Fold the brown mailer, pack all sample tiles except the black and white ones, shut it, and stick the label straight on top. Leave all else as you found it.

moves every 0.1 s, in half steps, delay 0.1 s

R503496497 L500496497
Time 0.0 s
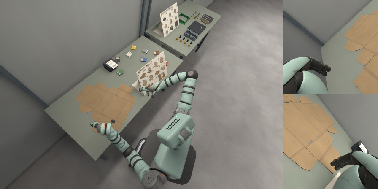C561 R538787409500600500410500545081t513490603i518589604m503590605e618698402 L448764316500600500590500456080t513510603i518411604m503410605e506774275

hold
R500494497501504501500 L503498497
R494492497501512501500 L503498497
R490492496500516503500e525566514
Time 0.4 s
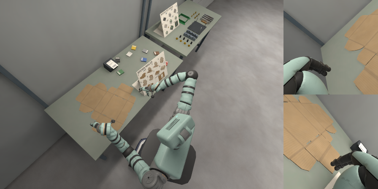C561 R537786409500600500412500548081t513490603i518589604m503590605e619701403 L448764316500600500590500456080t513510603i518411604m503410605e506774275

R485492489499518501500e523586516
R479492478497518497500e511608518
R476492464494514495500e498624514
R472486450491506492500e482626511
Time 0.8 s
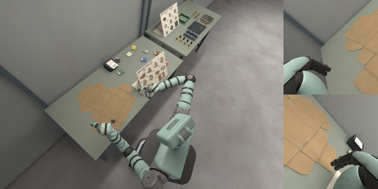C561 R533785404501600497419503559081t513490603i518589604m503590605e622723406 L448764316500600500590500456080t513510603i518411604m503410605e506774275

R469482442492498490500e461626505
R469478439495490490500e445616498
R472474442498486493500e439598493
R476474452500484494500e440578489
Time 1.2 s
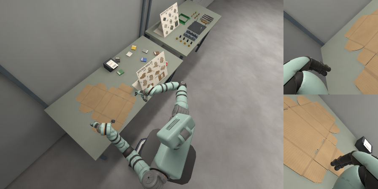C561 R526781392508599492416511554081t513490603i518589604m503590605e612748406 L448764316500600500590500456080t513510603i518411604m503410605e506774275

R483478463501484496500e448556488
R489484476503490497500e464532492
R497490489e481514497
hold
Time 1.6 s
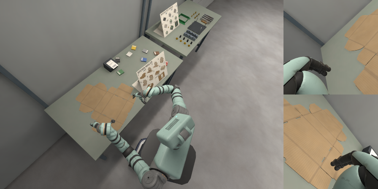C561 R523778386511599494413512547081t513490603i518589604m503590605e604756404 L448764316500600500590500456080t513510603i518411604m503410605e506774275

hold
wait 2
R501496496
R501494496
R501494496
